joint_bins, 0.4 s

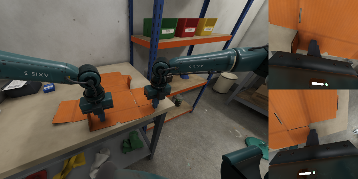R joints 115 47 -116 113 -78 78 -123, 416 -203 862, 0 -2 -100, 7 -100 2, 0. L joints 119 21 -118 108 -68 67 -99, 397 54 865, 1 0 -100, 8 -100 0, 0. Torso joints 271. Base. Camera 112 -21 1214, 78 -19 -59, -24 -97 0

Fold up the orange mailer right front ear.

133 126 133 127 135 135 129 0 128 128 128 128 128 128 128 0 128 128 128 128
